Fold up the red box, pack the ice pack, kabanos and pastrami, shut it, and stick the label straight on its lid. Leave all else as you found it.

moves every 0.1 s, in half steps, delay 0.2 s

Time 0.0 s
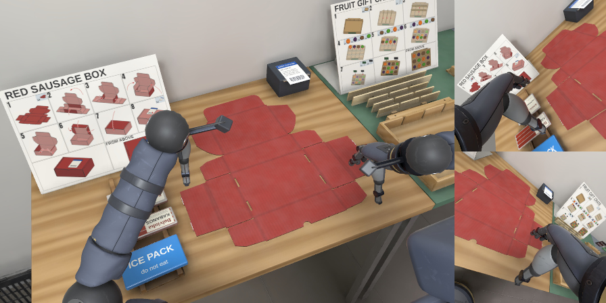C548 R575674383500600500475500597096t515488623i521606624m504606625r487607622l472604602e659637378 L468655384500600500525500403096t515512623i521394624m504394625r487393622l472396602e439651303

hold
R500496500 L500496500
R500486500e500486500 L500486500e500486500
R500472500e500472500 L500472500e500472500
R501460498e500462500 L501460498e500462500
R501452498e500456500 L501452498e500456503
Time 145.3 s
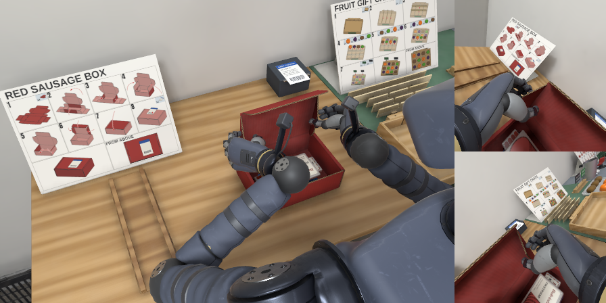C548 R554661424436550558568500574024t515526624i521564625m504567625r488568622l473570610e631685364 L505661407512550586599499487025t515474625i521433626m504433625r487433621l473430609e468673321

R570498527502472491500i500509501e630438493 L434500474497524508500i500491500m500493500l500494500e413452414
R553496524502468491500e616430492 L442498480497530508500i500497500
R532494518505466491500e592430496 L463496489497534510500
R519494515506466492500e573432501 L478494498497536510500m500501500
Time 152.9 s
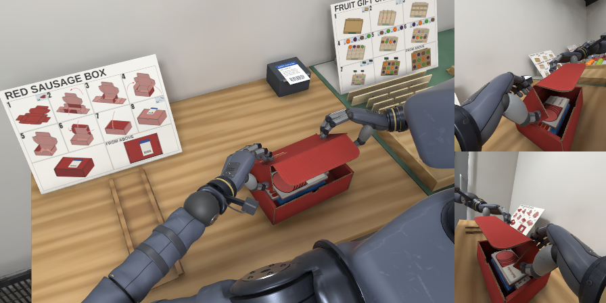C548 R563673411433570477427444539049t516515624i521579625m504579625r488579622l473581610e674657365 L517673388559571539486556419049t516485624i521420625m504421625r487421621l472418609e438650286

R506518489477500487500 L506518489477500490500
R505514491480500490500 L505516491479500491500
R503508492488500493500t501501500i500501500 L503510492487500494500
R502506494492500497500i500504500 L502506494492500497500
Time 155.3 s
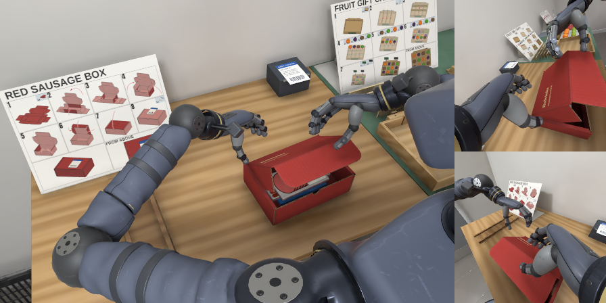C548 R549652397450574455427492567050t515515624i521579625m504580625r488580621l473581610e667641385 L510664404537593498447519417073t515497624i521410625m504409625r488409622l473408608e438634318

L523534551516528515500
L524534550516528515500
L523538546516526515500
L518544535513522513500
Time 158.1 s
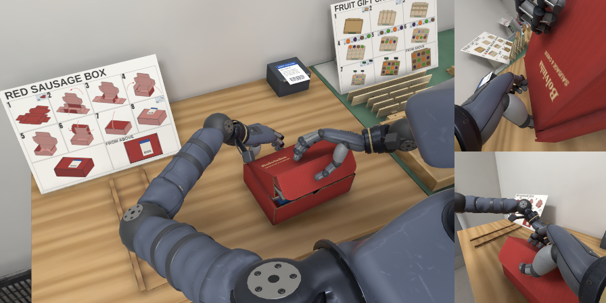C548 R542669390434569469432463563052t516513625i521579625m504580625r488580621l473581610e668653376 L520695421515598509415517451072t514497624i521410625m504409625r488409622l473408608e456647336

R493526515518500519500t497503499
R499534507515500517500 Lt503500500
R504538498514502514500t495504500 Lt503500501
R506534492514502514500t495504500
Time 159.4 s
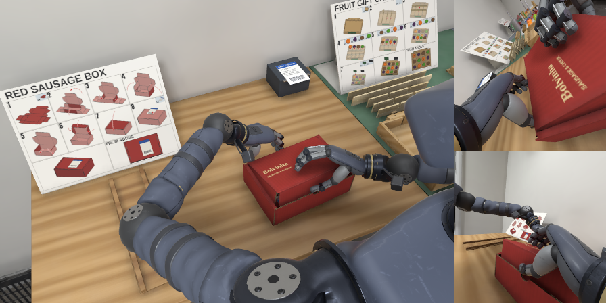C548 R542679390419556483444435551052t515512624i521579625m504580625r488580621l473581610e671654372 L520695421515598509415517451072t515497625i521410625m504409625r488409622l473408608e456647336

R500494490498510483500e494572429
R503494487499512476500e485578422
R503494490498514473500t499505500e474568433
R503494490495514473500t500502500e469554452 Lt502500500
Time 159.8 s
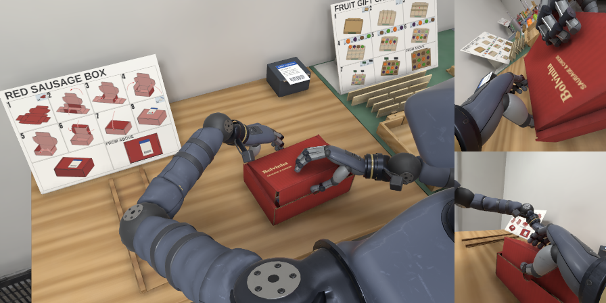C548 R542679388423562485441439553048t513517624i521579625m504580625r488580621l473581610e671662364 L520695421515598509415517451072t515497624i521410625m504409625r488409622l473408608e456648336

R504494488497514472500t502497500e467542474 Lt501500500
R504494485498514473500t503494500 Lt499500500
R502496484498514473500m500498500r500497500
R504504485501514470500m500497500 Lt498500500
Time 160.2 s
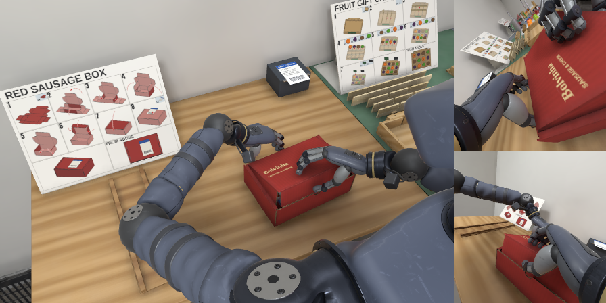C548 R544678386436576491436453561045t512520624i521579625m504581625r488582622l473581610e664674354 L520695421515598509415517451072t517497625i521410625m504409625r488409622l473408608e456648336

R504512488505512468500m500496500r500496500
R503516490506512469500
R505516491508514471500m500496499
R505518491507514472500
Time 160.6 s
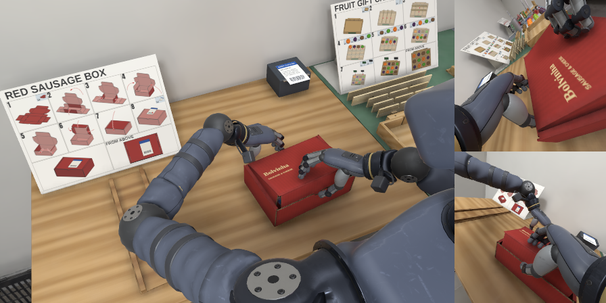C548 R545679383456590499434468568050t514515624i521579625m504581626r488580622l473581610e652682355 L520695421515598509415517450072t515497625i521410625m504409625r488409622l473408608e456648336

R503520492503512477500m499496499r500501500
R502520494502510478500
R502520497500508480500
R501518498500506487500m500498500r500501500
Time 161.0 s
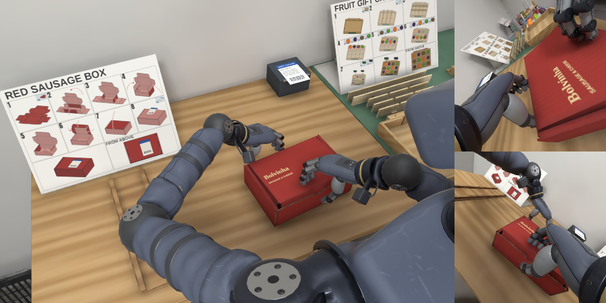C548 R547683382472596506436477573049t514515624i521579625m504579625r488578622l473581610e645685355 L520695421515598509415517450072t515497625i521410625m504409625r488409622l473408608e456647336

R500516500
R500510500m500499501
hold
hold
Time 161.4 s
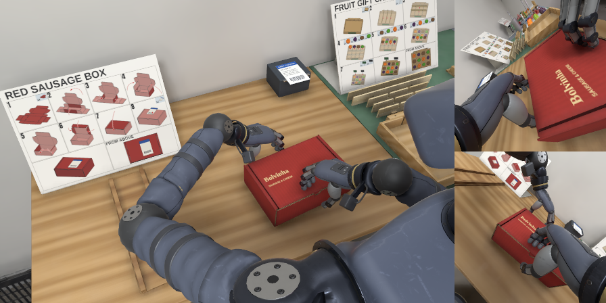C548 R547687382482598508437482576048t514515624i521579625m504578625r488580622l473581610e641686355 L520695421515598509415517450072t515497625i521410625m504409625r488409622l473408608e456647336

hold
R502478501m501500500 L496486512
R505452504500498500500m500501500 L490466523
R514448518505496504500 L491440521
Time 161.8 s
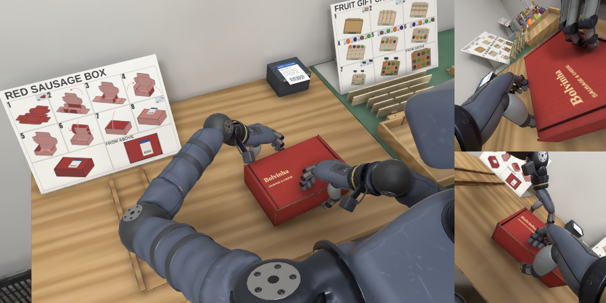C548 R547685382482598508437483576048t514515624i521579625m504577625r488580622l473581610e640686356 L519694422515598509415517450072t515497625i521410625m504409625r488409622l473408608e456647337

R524462537508492506500 L494422508t500496500i500506500m500504500r500503500l500506501e487458510
R542474556510486510500m500501500 L488422486499498502500t500489500m500512500r500511500l500507501
R555480569513482513500 L479436465498496503500i500506500l500507501
R559486574514482514500 L471454444498494503500t500496500i500506500m500505500r500504500l500505500
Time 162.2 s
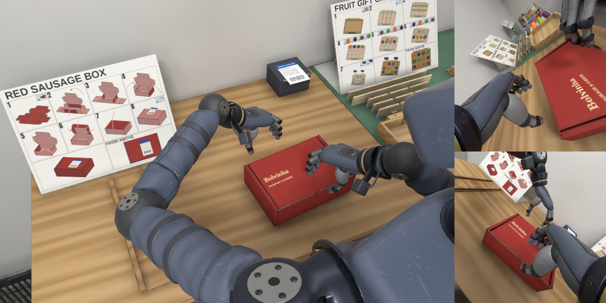C548 R551677388478597511434477572049t514515624i521579625m504579625r488580622l473581610e642683361 L518681424515598509415517450068t515495625i521413625m504411625r488411622l473412609e455642339

R559486577516482515500 L463468428496492505500t500497500m500502500r500502500
R556486577516482515500 L458476418496492505500t500493499i500504500m500502500
R556486577516482515500 L456478417496492505500t500499499m500501500
R558488579516482515500 L456480417493492505500t500494499i500505500m500502500
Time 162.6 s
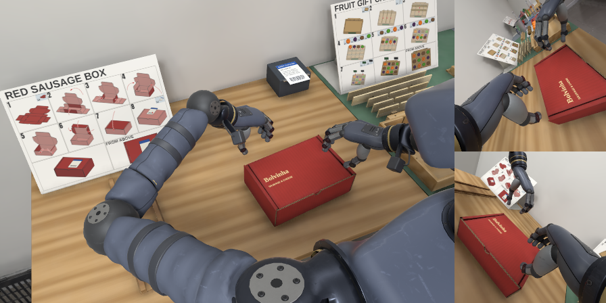C548 R564674405467593518428463558049t514515624i521579625m504579625r488580622l473581610e667669360 L510671411511599508417513445052t515487625i521420625m504420625r488419622l473418609e446635330

R557488576513482516500 L461480423495492503500t500502500i500500501m500499500e463470428
R551488568512484514500 L476488453i500499500e479478455
R543490562511488511500e516464502 L492496484m500499500e494494488
R534492550511490509500e496520489 L500502500497500500500
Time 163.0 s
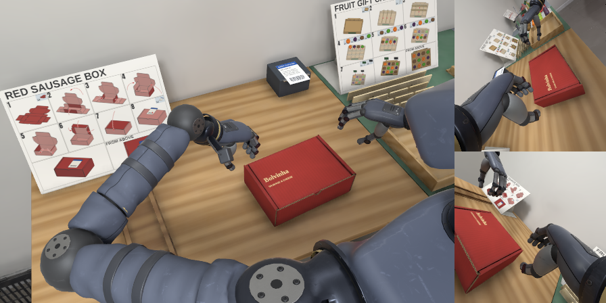C548 R576671421454586522425450543049t514515624i521579625m504579625r488580622l473581610e684648360 L501667394507600506421510440046t515483624i521422626m504421625r488420622l473418609e436630313

R519496528505494507500e491532488
R507498508502498504500e493522492
R501500498
hold
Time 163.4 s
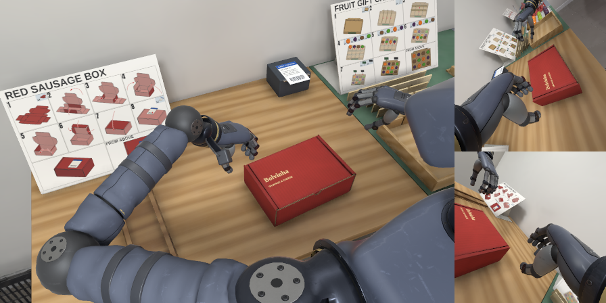C548 R582669430448582524426443536049t514515624i521579625m504579625r488580622l473581610e685646359 L501667393507600505421509440049t515485624i521421625m504421625r488420622l473418609e435629311

hold
hold
R500500500t500499501i500501501
Rt500495501i499506501m500492497r500496499
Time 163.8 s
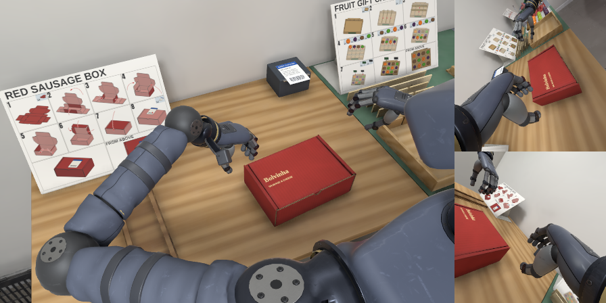C548 R582669430448582524426442535049t514515624i521579625m504579625r488580622l473581610e684647359 L501667393507600505421509440049t515485624i521421625m504421625r488420622l473418609e435629311

Rt500486501i497515501m501475483r500479490l501488499
Rt501479500i496518500m502467463r501465472l505466486
Rt501479498i496517498m502476457r502468455l506459465
Ri498511497m501491472r502483457l504473454
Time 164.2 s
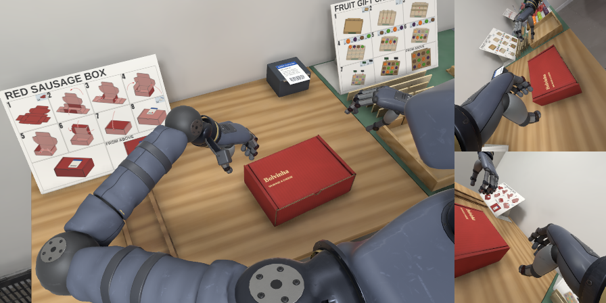C548 R582669430448582524426442535055t514506625i519590627m505561614r488565615l474573609e684647359 L501667393507600505421509440049t515485624i521421625m504421625r488420622l473418609e435629311

Rt500494498i499506498m500497489r500496475l501492469
Rm500499494r501499495l500500485
Rr500500498l500501496
Rl500501497
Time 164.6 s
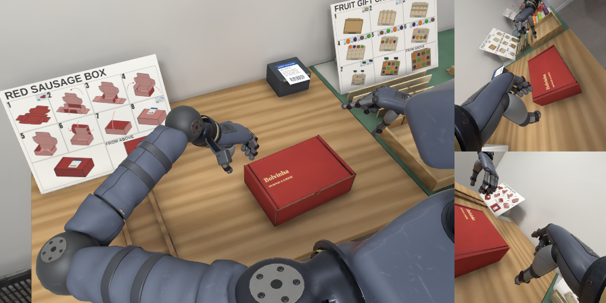C548 R582669430448582524426442535070t515489623i516603625m506543578r489540568l478538564e684647359 L501667393507600505421509440049t515485624i521421625m504421625r488420622l473418609e435629311

Rr500501497
Rl501500499
Rr500500499
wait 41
Re507474511
Re514448518
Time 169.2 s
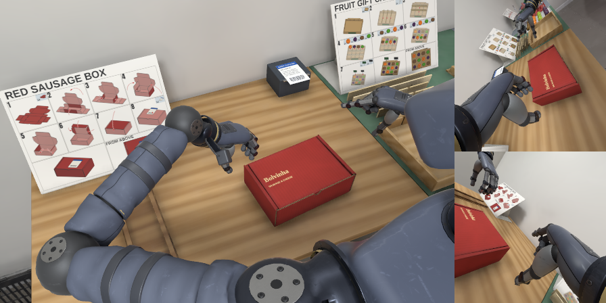C548 R582669430448582524426442535072t515488623i516606624m506543574r490540566l479539560e684647359 L501667393507600505421509440049t515485624i521421625m504421625r488420622l473418609e435629311

Re514444518
Re508452516
Re504460514
Re503466512
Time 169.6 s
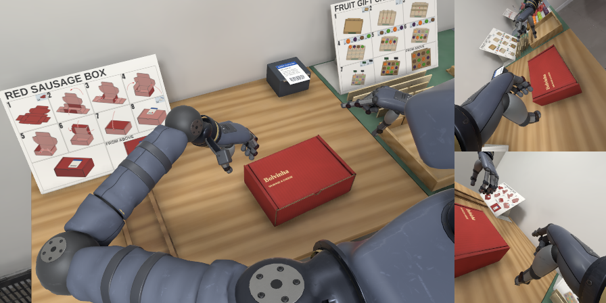C548 R582669430448582524426443535072t515488623i516606624m506543574r490540566l479539560e687639361 L501667393507600505421509440049t515485624i521421625m504421625r488420622l473418609e435630311

Re501472511
Re500476510
Re501476508
Re501476508
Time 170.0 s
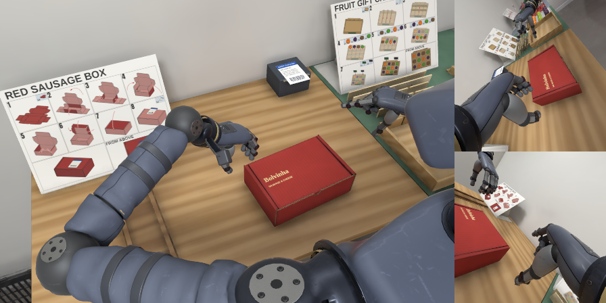C548 R582669430448582524426443535072t515488623i516606624m506543574r490540566l479539560e688630365 L501667393507600505421509440049t515485624i521421625m504421625r488420622l473418609e435629311

hold
Re499488504
hold
hold
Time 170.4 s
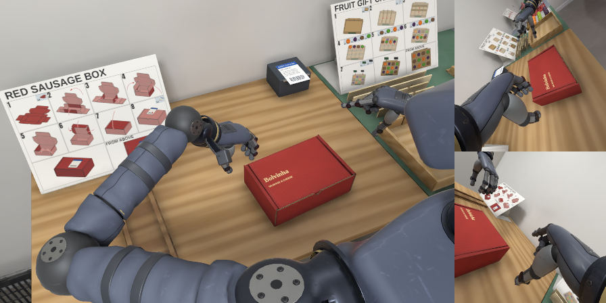C548 R582669430448582524426442535072t515488623i516606624m506543574r490540566l479539560e688626366 L501667393507600505421509440049t515485624i521421625m504421625r488420622l473418609e435630311

hold
hold
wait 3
R492500519502506501500t500513502i499493502
R483502538503514502500t500518502i499489502
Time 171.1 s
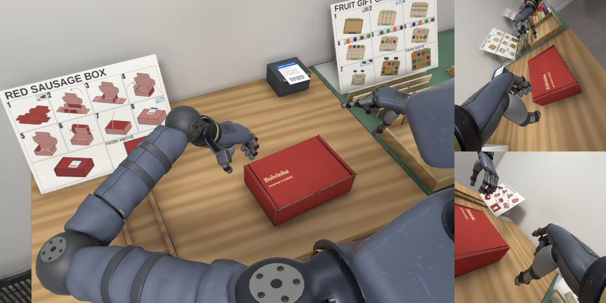C548 R582669430448582524426442535072t515488623i516606624m506543574r490540566l479539560e688625366 L501667393507600505421509440049t515485624i521421625m504421625r488420622l473418609e435629311

R482502539503516502500t500516501i500489501
R484500530503512502500t500512500i500489500
R486498524503510502500t500512500i500490500
R488500531503514502500t500515500i500489500e475460539
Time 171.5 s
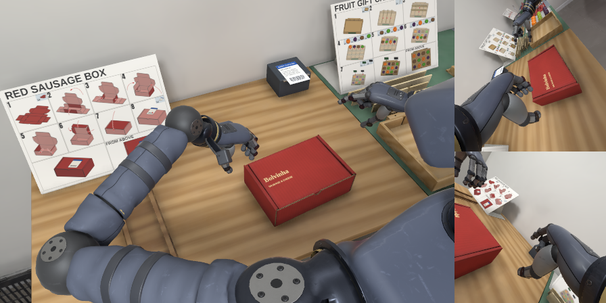C548 R579669437449580530431441541048t515505625i515593626m506543574r490540566l479539560e685625371 L501667393507600505421509440049t515485624i521421625m504421625r488420622l473418609e435629311

R485500542503518502500t500513500i500489500e468462544
R483502545503518502500t500509500i500490500e465476541
R483506545503518502500t500501500i500488500e465484538
R481502544506518502500t500502500i500494500e463488537
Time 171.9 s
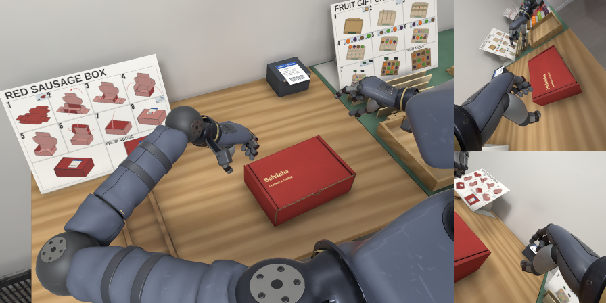C548 R575669447451578539438438547024t515522625i515578626m506543574r490540566l479539560e678617381 L501667393507600505421509440049t515485624i521421625m504421625r488420622l473418609e435629311

R481502544506518502500t500502500i500494500e463496534
R480502545503518502500t501507499i501494499r500500499
R480502545503518502500t500501500i500498500r501500500
R480500545505518504500i500499500r501500500
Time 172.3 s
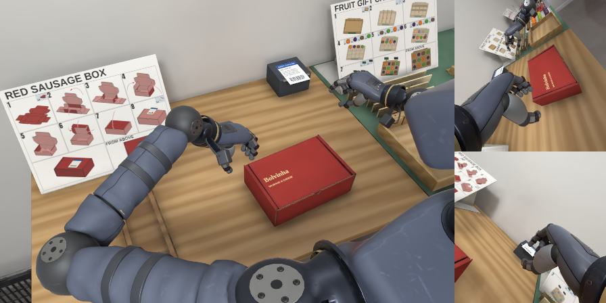C548 R571670457455576547446435553016t515525624i515569626m506543574r490540566l479539560e670615388 L501667393507600505421509440049t515485624i521421625m504421625r488420622l473418609e435630311

R479502542505520504500i499501500r500500501
R479502542503520502500t500499500r499500500
R478500544503518502500
R480500545505518504500
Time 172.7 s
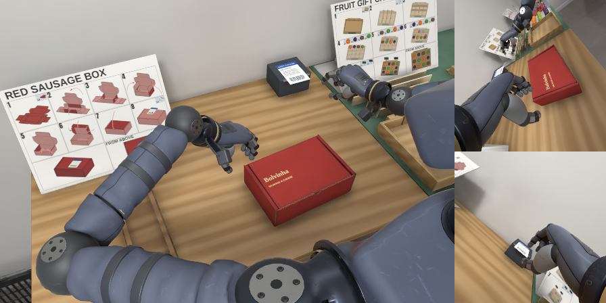C548 R567670466460574555455432558017t515525625i515569625m506543574r491540566l479539560e664616393 L501667393507600505421509440049t515485624i521421625m504421625r488420622l473418609e435630311

R480502545505518504500
R478502544505518504500
R478500544505518504500
R479500542503518502500
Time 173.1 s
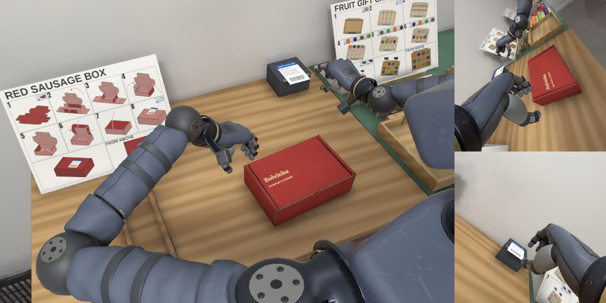C548 R563670478467571562466429562017t515524625i515569625m506543574r490540566l479539560e651618400 L501667393507600505421509440049t515485624i521421625m504421625r488420622l473418609e435630311

R483500538503516502500
R487500526503512502500
R493500515
R497498508
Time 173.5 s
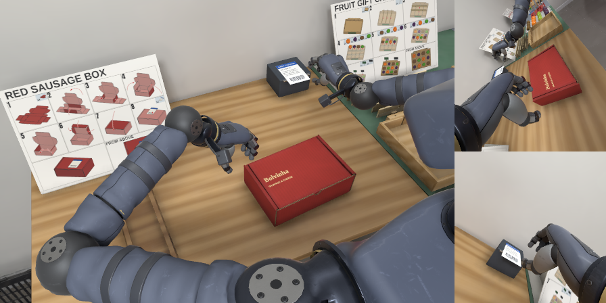C548 R559670486472569567474427564017t515524625i515569625m506543574r490540566l479539560e643620403 L501667393507600505421509440049t515485624i521421625m504421625r488420622l473418609e435630311

R499500502500502500500
hold
hold
R497528508506500502500
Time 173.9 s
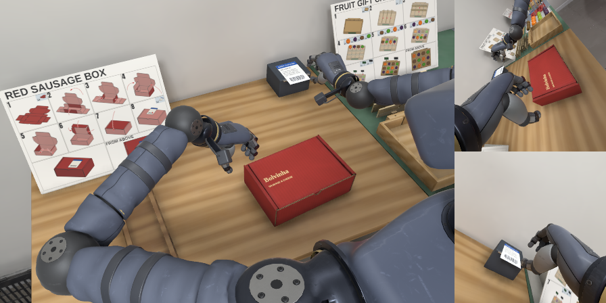C548 R559670487474568568476427564017t515524625i515569625m506543574r490540566l479539560e641620404 L501667393507600505421509440049t515485624i521421625m504421625r488420622l473418609e435630311

R493556515512502504500e469548501
R491568518513502506500e456558501
R490562520513502506500e453556498
R491548521512502504500
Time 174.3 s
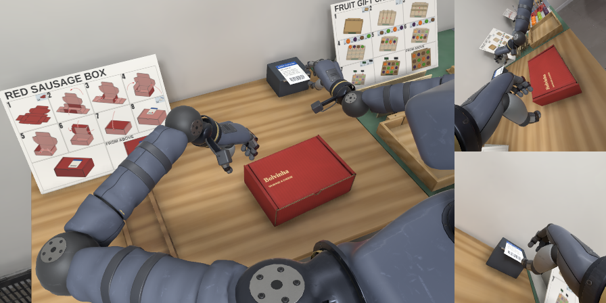C548 R558678490473564572478423560017t515524625i515569625m506543574r490540566l479539560e637626404 L501667393507600505421509440049t515485624i521421625m504421625r488420622l473418609e435629311

R491530524509502502500
R490516525
R490508523502500501500
R493502522
